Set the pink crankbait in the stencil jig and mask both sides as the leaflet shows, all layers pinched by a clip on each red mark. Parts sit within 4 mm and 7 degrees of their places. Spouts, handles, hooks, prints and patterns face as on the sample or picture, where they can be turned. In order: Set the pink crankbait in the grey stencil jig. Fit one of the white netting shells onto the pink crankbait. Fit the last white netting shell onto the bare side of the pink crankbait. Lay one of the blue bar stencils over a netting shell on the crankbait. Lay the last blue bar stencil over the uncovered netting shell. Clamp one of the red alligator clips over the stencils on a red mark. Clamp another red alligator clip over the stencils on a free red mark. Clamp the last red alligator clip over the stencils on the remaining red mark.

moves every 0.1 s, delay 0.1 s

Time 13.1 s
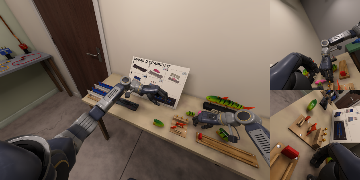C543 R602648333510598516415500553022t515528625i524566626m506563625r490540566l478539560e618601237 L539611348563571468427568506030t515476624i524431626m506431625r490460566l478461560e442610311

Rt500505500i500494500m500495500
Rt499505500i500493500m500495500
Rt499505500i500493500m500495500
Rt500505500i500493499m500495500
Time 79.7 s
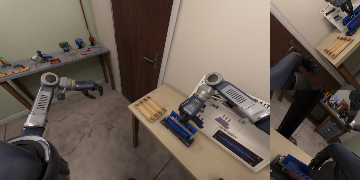C543 R567621326488599501422491439000t515541625i523553626m506553626r490543555l478542551e615572273 L443611362531594515415534460030t515476624i524431625m506430625r490460566l479461560e399607279

R497509501498500497500
R497510500497500496500
R497511499497500497500
R497511499498500497500
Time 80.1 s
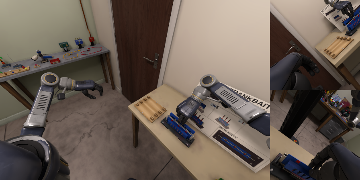C543 R566625326492600497421492439000t515541625i523553626m506553626r490543555l478542551e613574275 L443611362531594515415534460030t515476624i524431625m506430625r490460566l479461560e399607279

R499508499
R500505499
R500503498
hold
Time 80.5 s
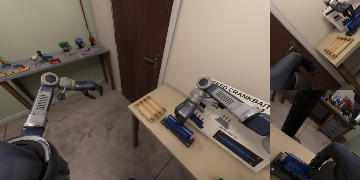C543 R565629326495600496421493439000t515541625i523553626m506553626r490543555l478542551e611575276 L443611362531594515415534460030t515476624i524431625m506430625r490460566l479461560e399607279

Rt503510497i499495498m499495497
hold
hold
Rt502509497i499496498m500497498
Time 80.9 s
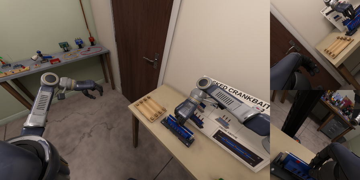C543 R565629326494600496421493439000t515541625i524553626m506553625r490543555l478542551e611575276 L443611362531594515415534460030t515476624i524431625m506430625r490460566l479461560e399607279

Rt501504499i500498499m500498499
Rt500499500i500501500m500501500
Rt500498500i500502500m500501500
Rt500497500i500503500m500503500
Rt500496500i499504500m500504500
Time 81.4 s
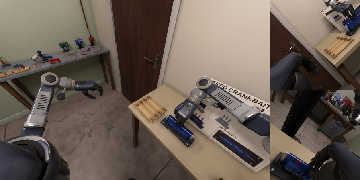C543 R565629326494600496421493439000t515539625i524554626m506555625r490543555l478542551e611575276 L443611362531594515415534460030t515476624i524431625m506430625r490460566l479461560e399607279

Rt500491500i500509500m500509500r500498504l500499503
Rm500507500
Rr500498507l501498506
Rt500499500i500501500r500500504l500499503
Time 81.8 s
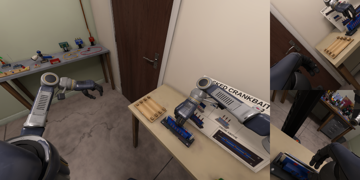C543 R565629326494600496421493439016t515532625i524562626m506562625r490542558l478541553e611575276 L443611362531594515415534460030t515476624i524431625m506430625r490460566l479461560e399607279

Rr500500504
Rl500500502
Rr500500502
Rr500500502
Rl500500502
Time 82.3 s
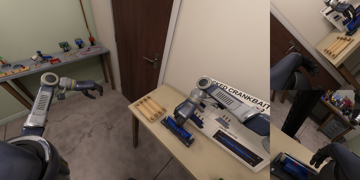C543 R565629326494600496421493439018t515530625i524563626m506564625r490541565l478540558e611575276 L443611362531594515415534460030t515476624i524431625m506430625r490460566l479461560e399607279

R501499499t500499500i500501500m500501500r500499501
R500489499t500497500i500503500m500503500l501500501
R500478499500502501500e503488499
R498480497499511502500
R497490494498521503500
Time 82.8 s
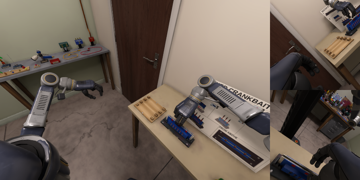C543 R565625326494600496420493440022t515528625i524566626m506566625r490540566l479540559e612573276 L443612362531594514415534460030t515476624i524431625m506430625r490460566l479461560e399607279

R496497493498526504500l500499500
R496499493499528505500e517511470
R496499493499528505500e517510465
R495499493499528505500e514512465
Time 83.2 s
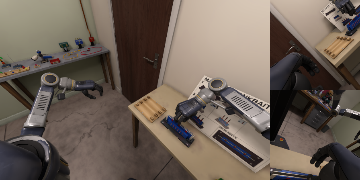C543 R563622324487599497405487472024t515528625i524566626m506567625r490540566l479539559e619576265 L443612362531594514415534460030t515476624i524431625m506430625r490460566l479461560e399607279

R494499493500528505500e512513462
R495500492501528505500e510512461
R495500492501528505500e508511459
R495500492501528505500e506509460
